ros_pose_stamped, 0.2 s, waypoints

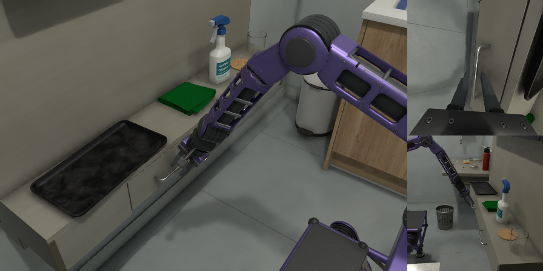R 691 18 48, 52 1 -85, 85 0 52, 26. Camera 128 635 828, 47 -63 -62, -80 -60 0
pose: {position: {x: 0.6910, y: 0.0181, z: 0.0483}, orientation: {x: 0.679, y: 0.682, z: 0.194, w: 0.191}}
gripper: {position: 0.0262}

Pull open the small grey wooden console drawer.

pose: {position: {x: 0.6965, y: 0.0178, z: 0.0390}, orientation: {x: 0.679, y: 0.682, z: 0.195, w: 0.191}}
